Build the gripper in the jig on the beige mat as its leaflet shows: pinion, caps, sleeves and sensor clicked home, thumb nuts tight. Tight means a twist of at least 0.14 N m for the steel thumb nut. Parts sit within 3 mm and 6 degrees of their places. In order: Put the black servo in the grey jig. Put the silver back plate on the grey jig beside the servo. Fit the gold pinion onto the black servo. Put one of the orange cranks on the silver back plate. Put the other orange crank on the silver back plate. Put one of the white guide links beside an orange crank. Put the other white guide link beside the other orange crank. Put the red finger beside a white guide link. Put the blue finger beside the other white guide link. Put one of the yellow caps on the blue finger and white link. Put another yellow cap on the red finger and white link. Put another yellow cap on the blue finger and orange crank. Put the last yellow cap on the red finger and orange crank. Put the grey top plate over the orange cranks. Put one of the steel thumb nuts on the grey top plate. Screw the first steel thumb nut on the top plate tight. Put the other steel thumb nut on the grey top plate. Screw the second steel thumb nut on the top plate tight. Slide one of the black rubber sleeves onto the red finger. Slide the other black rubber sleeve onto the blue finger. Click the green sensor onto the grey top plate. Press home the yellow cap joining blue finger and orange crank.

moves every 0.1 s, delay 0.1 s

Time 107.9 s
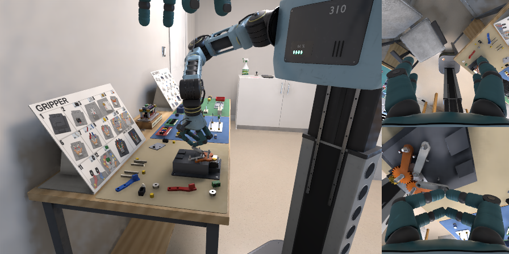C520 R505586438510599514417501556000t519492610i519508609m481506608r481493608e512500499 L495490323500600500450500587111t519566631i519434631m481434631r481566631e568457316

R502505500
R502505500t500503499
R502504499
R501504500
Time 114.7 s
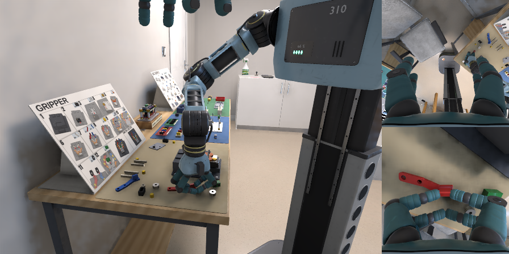C520 R502602386500600500594500535012t519485609i519514609m481506604r481493604e508526460 L495490323500600500450500587111t519566631i519434631m481434631r481566631e568457316

R501483500
R501471501
R499461505500493500500
R498455511500482499500
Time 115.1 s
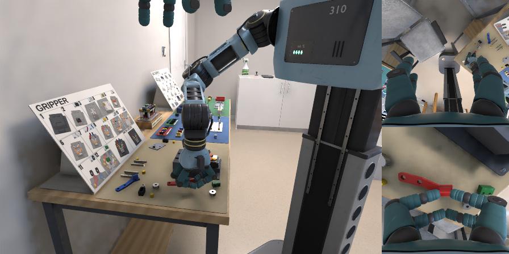C520 R502595386499600500594501535012t519485608i519514609m481506604r481493604e507525461 L495490323500600500450500587111t519566631i519434631m481434631r481566631e568457316

R495460521501467499500
R493472530501453500500
R491486536501443500500
R491495539501439500500
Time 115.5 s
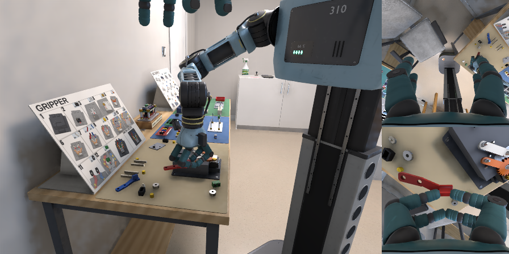C520 R500583393499600500573501569012t519485608i519514609m481506604r481493604e504518468 L495490323500600500450500587111t519566631i519434631m481434631r481566631e568457316

R491498536501438500500
R493499531501437500500
R494499525501437500500
R495499523501437499500
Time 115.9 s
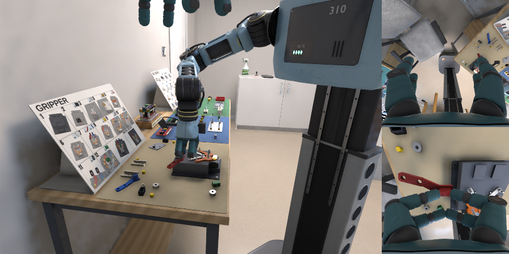C520 R497583406499600500498500600012t519486608i519514609m481506604r481493604e504509480 L495490323500600500450500587111t519566631i519434631m481434631r481566631e568457316

R494499525501437499500
R493500531500437499500
R492500536500439500500
R492500537500442500500
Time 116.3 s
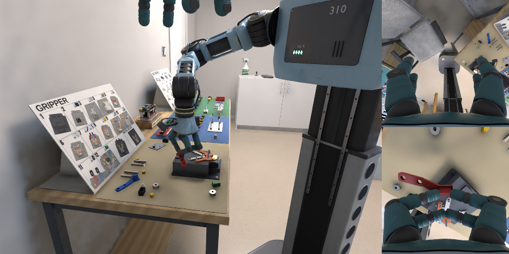C520 R494583416500600500432500573012t519486608i519514609m481506604r481493604e506504488 L495490323500600500450500587111t519566631i519434631m481434631r481566631e568457316

R492500534500448500500
R493500528501456500500
R495503520501467500500
R498506512501480500500
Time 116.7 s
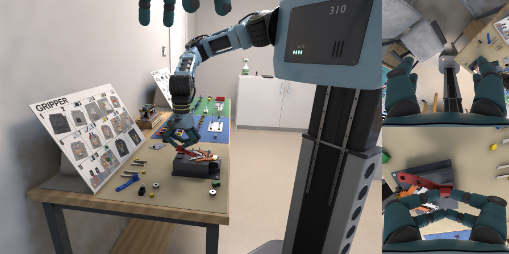C520 R492583426500600500404500526012t519486608i519514609m481506604r481493604e509500495 L495490323500600500450500587111t519566631i519434631m481434631r481566631e568457316

R500507506500490500500
Rt500506497i500489493
hold
hold
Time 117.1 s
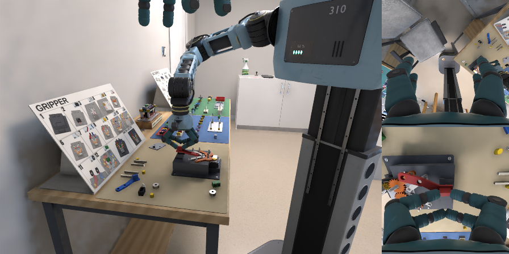C520 R491585428500600500402500518012t519485609i519514609m481506604r481493604e510500496 L495490323500600500450500587111t519566631i519434631m481434631r481566631e568457316

hold
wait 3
R500500500501500500500
R499501500501500499500
R499503500e496501494
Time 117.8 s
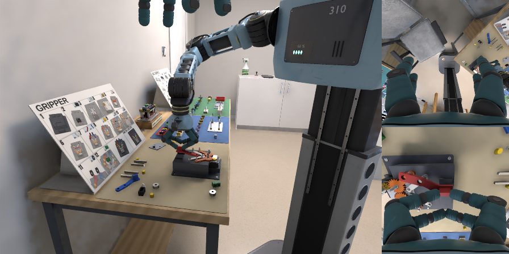C520 R491585428501600501402501518012t519485609i519514609m481506604r481493604e509500495 L495490323500600500450500587111t519566631i519434631m481434631r481566631e568457316

R500504500e496500494
R501505500
R501506500
R501505500
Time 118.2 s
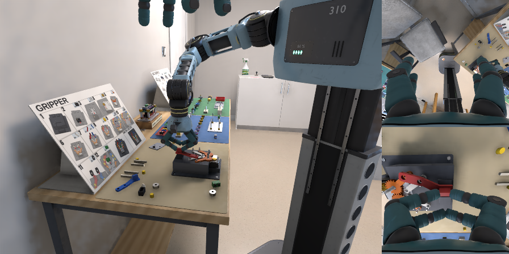C520 R491587428501600501402501518012t519485609i519514609m481506604r481493604e509500495 L495490323500600500450500587111t519566631i519434631m481434631r481566631e568457316

R501504500
R502503499
R502503499
R502503499
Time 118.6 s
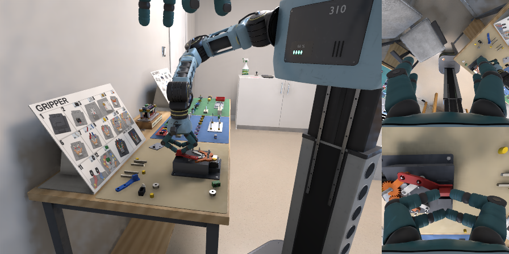C520 R491589428502600501402501518012t519485609i519514609m481506604r481493604e508501494 L495490323500600500450500587111t519566631i519434631m481434631r481566631e568457316

R501502500
R501501500
hold
hold
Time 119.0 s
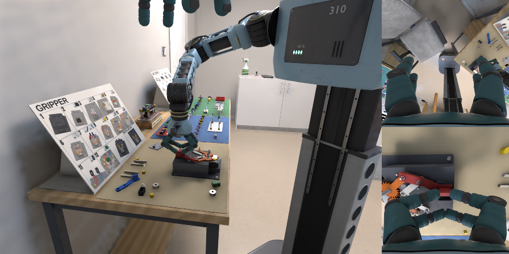C520 R491589428501600501402501518012t519485609i519514609m481506604r481493604e508501494 L495490323500600500450500587111t519566631i519434631m481434631r481566631e568457316

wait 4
Rt500503498i500495497m500499500r500501500
Rt500500499i500500499m500501500r500501500
Rt500498500i500502500m500502500r500498500
Rt500496500i500504500m500504500r500496500
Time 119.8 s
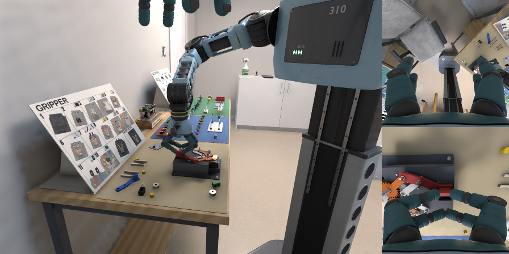C520 R491589428501600501402501518015t519484609i519515609m481508605r481493605e508501494 L495490323500600500450500587111t519566631i519434631m481434631r481566631e568457316

Rt500494500i500506500m500509501r500491501
Rm500510503r500490503
Rt500499500i500503500r500492503
R502498500m500505503r500494503
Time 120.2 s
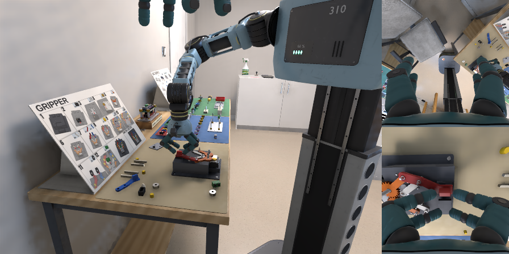C520 R491589428501600501402501518026t519478609i519520609m481515606r481485606e508501494 L495490323500600500450500587111t519566631i519434631m481434631r481566631e568457316

R502493500i500499500m500503502
R501489499501501500500i500499500m500503501
R496484495502508500500i500499500m500502501
R491484491503518500500i500501500r500499501
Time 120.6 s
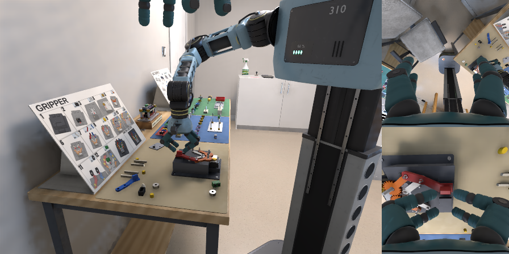C520 R490587427501600502402501520024t519480609i519520609m481520609r481481609e508500494 L495490323500600500450500587111t519566631i519434631m481434631r481566631e568457316

R483487483503532499500i500501500
R477493477504544498500
R471496472505554497500
R469498471505559496500
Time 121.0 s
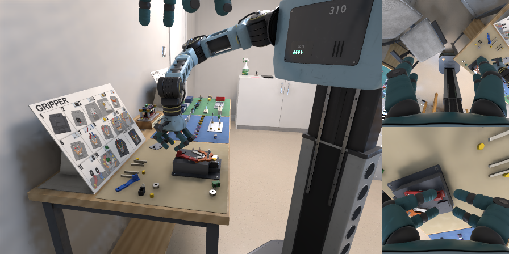C520 R483584421505600505421501561025t519480609i519521609m481520609r481480609e504503486 L495490323500600500450500587111t519566631i519434631m481434631r481566631e568457316

R472498474505561495500
R476499478503562495500
R479499481502563494500
R479499481501563494500
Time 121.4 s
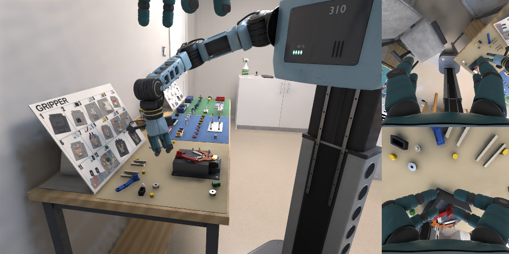C520 R475583413514599503473501596025t519480609i519521609m481520609r481480609e501506478 L495490323500600500450500587111t519566631i519434631m481434631r481566631e568457316

R476499478500562494500e495505478
R471500473498561494500
R469502471497559495500
R470507473496554496500
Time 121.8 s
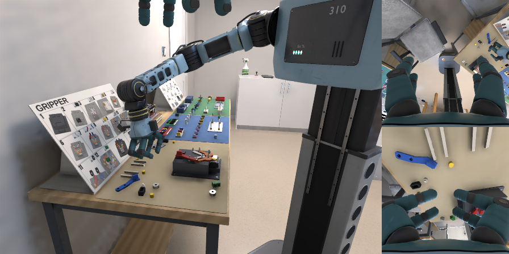C520 R464584404520597488552500585025t519480609i519521609m481520609r481480609e499509469 L495490323500600500450500587111t519566631i519434631m481434631r481566631e568457316

R478517480497540497500
R486526488498526499500
R495527494
R499521498
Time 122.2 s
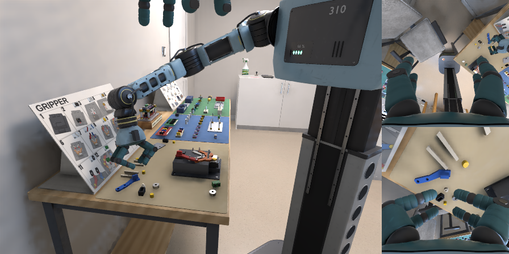C520 R458591398518596478580499560025t519480609i519521609m481520609r481480609e500513462 L495490323500600500450500587111t519566631i519434631m481434631r481566631e568457316

R501512500
R502505501500500501500
hold
hold
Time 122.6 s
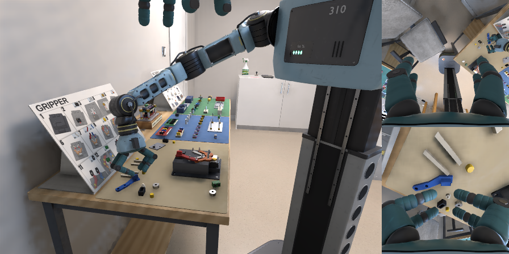C520 R458594398517596478581500559025t519480609i519521609m481520609r481480609e500514461 L495490323500600500450500587111t519566631i519434631m481434631r481566631e568457316

R501499500
hold
hold
hold
R502502500
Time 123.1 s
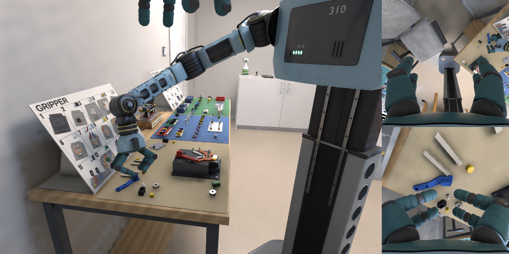C520 R458594398517596478581500559025t519480609i519521609m481520609r481480609e500514461 L495490323500600500450500587111t519566631i519434631m481434631r481566631e568457316

R502505500500501500500
R501510500
R501512500
R501512500
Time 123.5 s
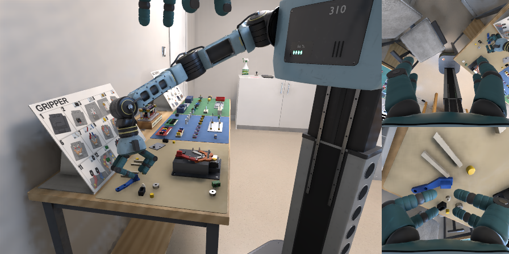C520 R458597398517596478581499559025t519480609i519521609m481520609r481480609e501515459 L495490323500600500450500587111t519566631i519434631m481434631r481566631e568457316

R502510500t500505500i500494500m500495500r500505500
R501506501i500490500
R502503501t500505500i500495500m500495500r500505500
Rt500505500i500495500m500495500r500505500
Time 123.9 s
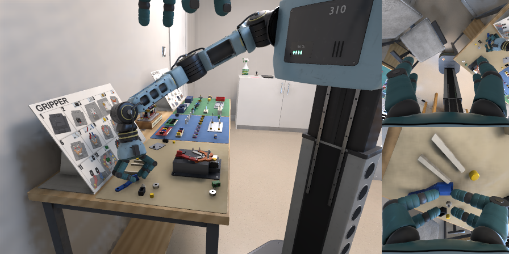C520 R458600398517596478581499559015t519484609i519515609m481516609r481484609e501516458 L495490323500600500450500587111t519566631i519434631m481434631r481566631e568457316

R502500500t500499500i500501500m500495500r500505500
Rt500501499i500497498m500499499r500502499
Rt500504497i500494496m500496497r500504497
Rt500507495i500490493m500494494r500506494
Ri500490493m500493494r500507494
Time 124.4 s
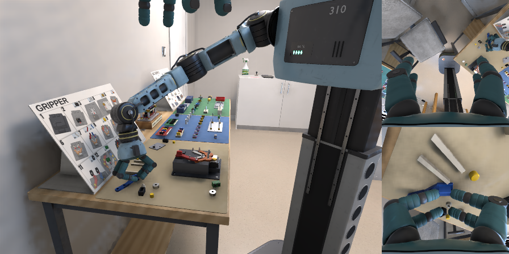C520 R458600398516596478581500558014t519484609i519515609m481512608r481488608e501516458 L495490323500600500450500587111t519566631i519434631m481434631r481566631e568457316

Rt500507496i500489494m500494496
Rm500497499r500503499
hold
Rm500499500
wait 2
R502494500
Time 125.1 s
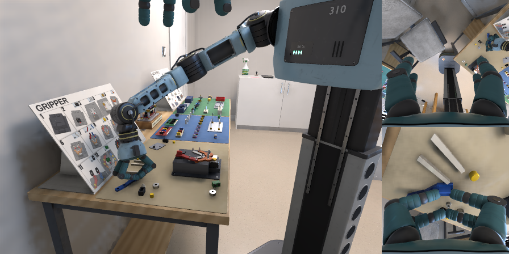C520 R458600398516596478581500558012t519485608i519514609m481507605r481494605e501516458 L495490323500600500450500587111t519566631i519434631m481434631r481566631e568457316

R502488500
R502476500
R502465502500499500500
R506454506499492500500
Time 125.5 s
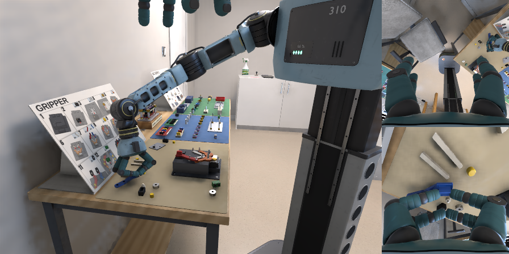C520 R458596398516596478581500558012t519485608i519514609m481507605r481494605e501515460 L495490323500600500450500587111t519566631i519434631m481434631r481566631e568457316

R512450512500483500500
R522460522500468500500
R529475530500455500500
R532489534501445499500
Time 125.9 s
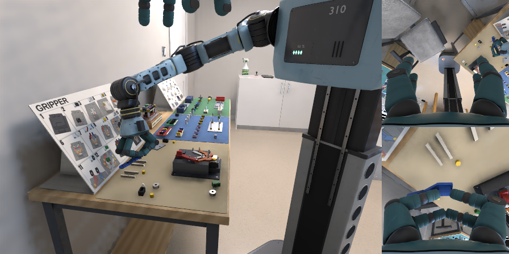C520 R462581403520596482566501575012t519485608i519514609m481507605r481494605e500509469 L495490323500600500450500587111t519566631i519434631m481434631r481566631e568457316

R531496533501441499500
R529499530501439499500
R527499527501437499500
R525499525501437499500
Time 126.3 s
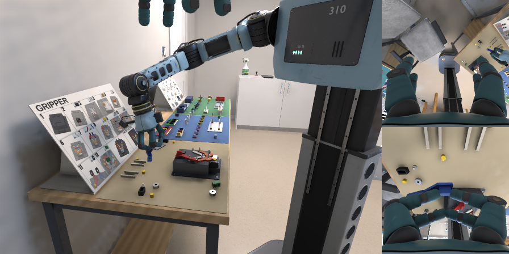C520 R472580414526597499504500600012t519485608i519514609m481507605r481494605e501506476 L495490323500600500450500587111t519566631i519434631m481434631r481566631e568457316

R525499524501437499500
R527500526502438499500
R529500529501439499500
R532500532501443499500
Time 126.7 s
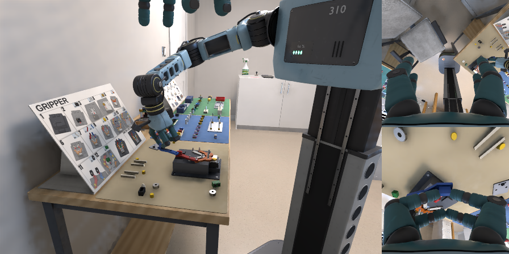C520 R482580425518596519429499571012t519485608i519514609m481507605r481494605e502504481 L495490323500600500450500587111t519566631i519434631m481434631r481566631e568457316

R532500533501449499500
R529502529501457500500
R524505524501467500500
R516509515501479499500t500506497i500489492
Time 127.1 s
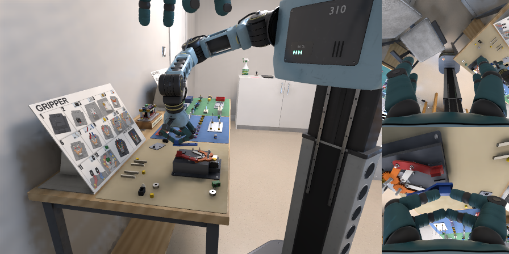C520 R491580435505596526403499524012t519485608i519514609m481507605r481494605e506501490 L495490323500600500450500587111t519566631i519434631m481434631r481566631e568457316

R509511507501490499500
R504509502
hold
hold
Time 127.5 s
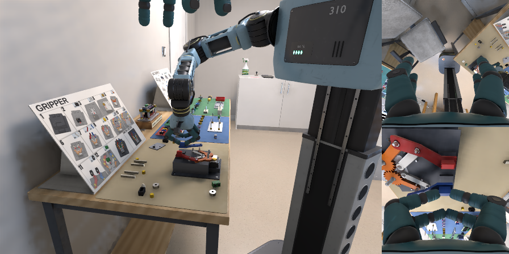C520 R493584437504596528401500515012t519485609i519514609m481507605r481494605e507502491 L495490323500600500450500587111t519566631i519434631m481434631r481566631e568457316

R501499500
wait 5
R501499499
hold
hold
R499500500500499501500
R498501500501499501500
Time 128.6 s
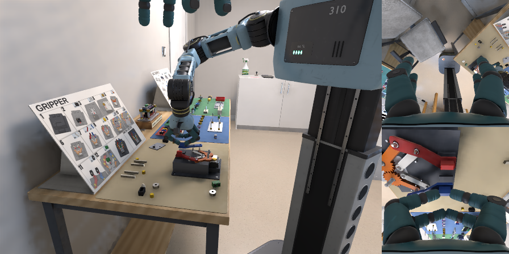C520 R493583437504596527401500515012t519485609i519514609m481507605r481494605e507502491 L495490323500600500450500587111t519566631i519434631m481434631r481566631e568457316

R498503500501499501500
R500504500
R501505500
R502506500
